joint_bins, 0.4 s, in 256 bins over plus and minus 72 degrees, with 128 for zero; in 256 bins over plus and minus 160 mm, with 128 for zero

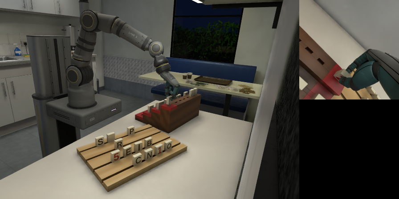R joints -11 13 6 104 -21 39 39, 506 115 1011, -14 3 -99, 98 -14 -14, 3, tips 13 28 104, 13 49 105, 6 38 52. Torso joints 550. Base. Camera 842 -627 1274, -48 81 -32, 85 52 4

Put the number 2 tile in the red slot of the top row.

128 129 128 129 127 126 129 0 128 127 128 128 130 129 128 128 128 128 128 128 128
